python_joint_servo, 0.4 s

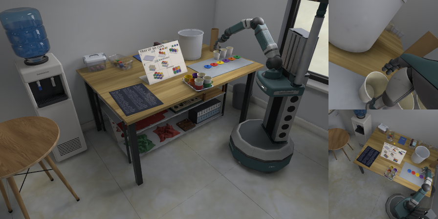R joints 67 39 81 23 9, 349 -620 850, 9 3 -100, 28 -96 0, 83, tips 15 -2 124, 21 96 126, 4 96 125. Torso joints 477. Base. Camera 919 1623 1678, 0 -83 -56, -100 3 -4
arm.servo_j([1.164, 0.677, 1.418, 0.396, 0.152])
arm.gripper.move(0.083)
arm.move_thumb(0.015, -0.002, 0.124)
arm.move_index(0.021, 0.096, 0.126)
arm.move_middle(0.004, 0.096, 0.125)
torso.move(0.477)
base.move(0.000, 0.000, 0.000)

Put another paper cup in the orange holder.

arm.servo_j([1.163, 0.701, 1.434, 0.356, 0.152])
arm.gripper.move(0.076)
arm.move_thumb(0.015, 0.004, 0.124)
arm.move_index(0.021, 0.091, 0.126)
arm.move_middle(0.004, 0.094, 0.125)
